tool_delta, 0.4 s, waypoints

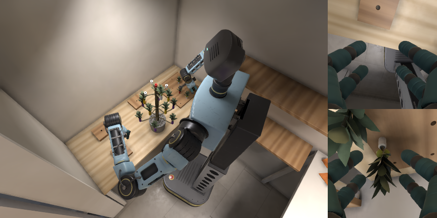R 246 1121 951, 39 91 16, -40 0 92, 46, tips 18 -31 131, 19 31 132, -19 31 131, -19 -31 131. L -233 956 425, 0 100 0, 50 0 87, 39, tips 19 28 131, 19 -28 131, -19 -28 131, -19 28 131. Base. Camera 1201, 1 83 56, 100 -1 0

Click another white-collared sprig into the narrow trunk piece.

R502499541500500500494t500505500i500494500m500495500r500505500 L500499500500500500501t500500500i500500501m500500501r500500500 B500500500
